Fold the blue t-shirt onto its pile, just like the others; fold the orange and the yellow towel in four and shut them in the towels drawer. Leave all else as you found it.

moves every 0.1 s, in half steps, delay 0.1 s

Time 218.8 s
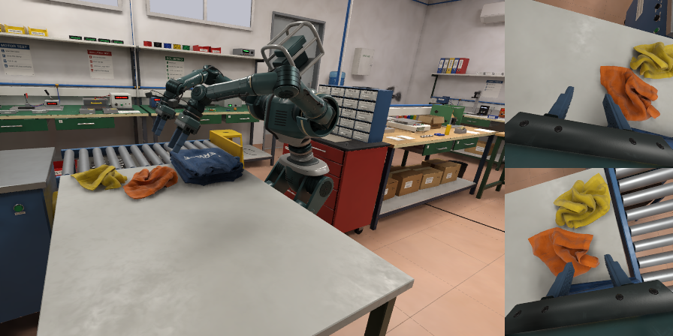C519 R394568551463590478450501587057e441506632 L431568486456586474449500586055e524505479

R475536479498510508500 L450536503496502508497
R475540477498510508500 L448540503495502510500
R475542479496510508497 L448542503495504510496
R477542481495510510500 L450542503495504510500
R477542481495510510500e494530472 L452544501493502510500
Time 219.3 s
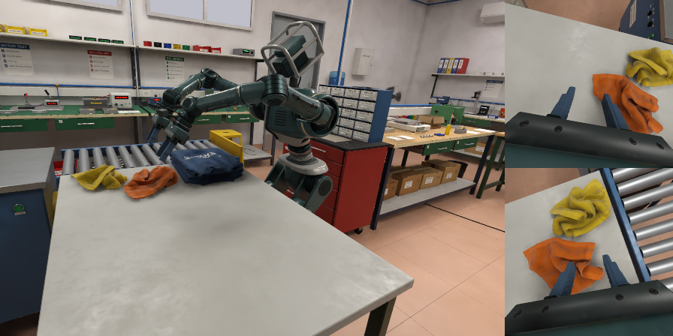C519 R389576546457588479457500590051e440510624 L419576486451582472451500587050e515512484

R477544481497510510500e492540473 L454544501493502512500
R477544481498510508500e493544478 L456544501495504510500
R479546483496510508500 L456546501495504510500
R479546485495510510497 L458548502495502510497
R479548485497510510500 L460550502496502508497
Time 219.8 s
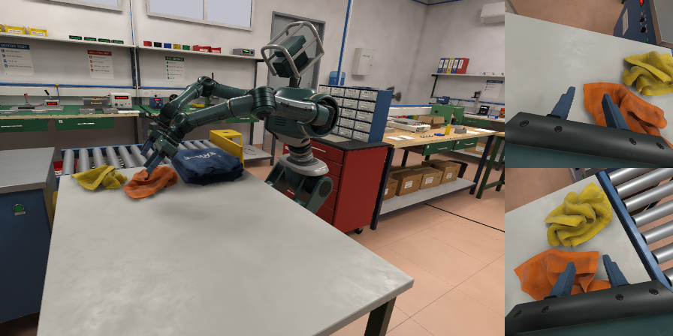C519 R382590540448583481466500594051e438520616 L405589487442576470454500589050e507524490

R481550485498508508500e500544470 L462552500498502508500
R481552485498508508500e500554472 L464554498498502508500
R481550487497508510500e504548472 L466552498496502506500
R487542489498506508500e505536476 L472544498496502506500
R490530493498504506500 L482532499
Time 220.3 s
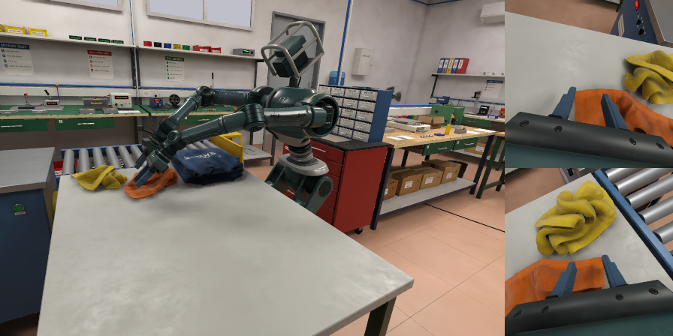C519 R376603537440578484475500597048e439532608 L395604486437571468455500589047e500539499

R494516498 L492516500
hold
hold
hold
R500504500 L498504500
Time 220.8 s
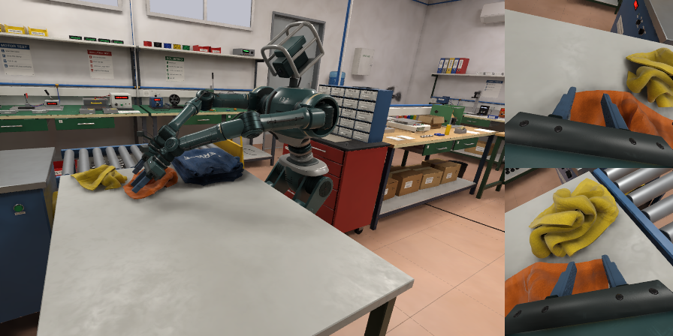C519 R375607536437576485477500597048e439535606 L393608486436570468456500590047e499544503

R500508500 L498508500
R502514500 L498514502
R502518500502500500500 L500516502
R502516498 L500516502
R500512498 L500512498
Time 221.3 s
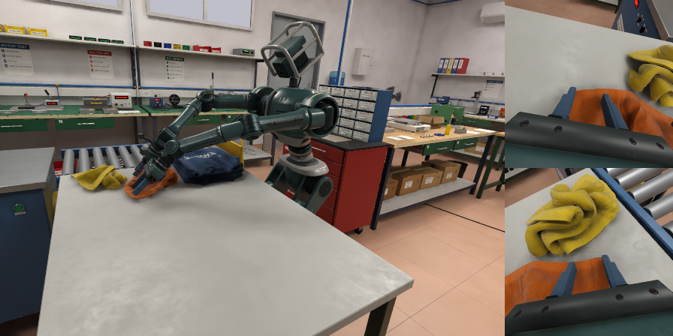C519 R375611536437577485477500597048e440537605 L393611487436570468456500590047e499547505

R500506500 L500506500
hold
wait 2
R500500500 L500502500
R500504500 L500504500
R500508500 L498506500
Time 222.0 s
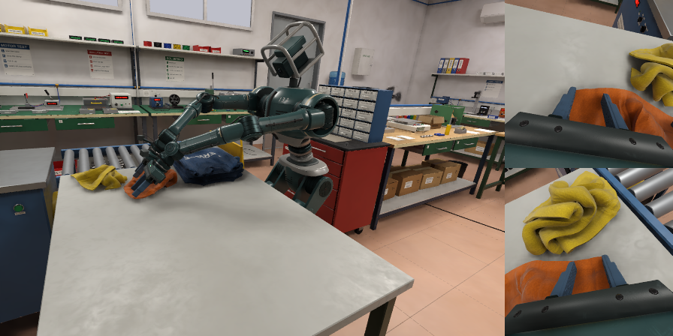C519 R375612535437577485477499597048e440538605 L393612487436570468456500590047e498548506

R500508500 L498506500
R500508500 L500508500
R502508500 L500506500500500502500
R502510500 L500506500
R502510500500500498500 L500508500
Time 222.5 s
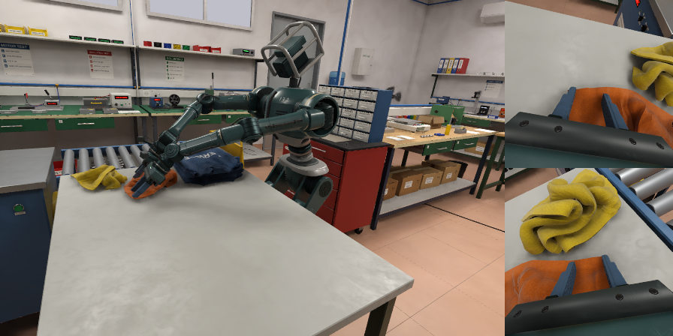C519 R375613535437576485477500597048e440539604 L392614487435569468456500590047e498550507

R502510500
hold
L500508500
R502512500
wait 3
L500510500
R502510500
hold
hold
R502512500502500498495 L500508500500500498496
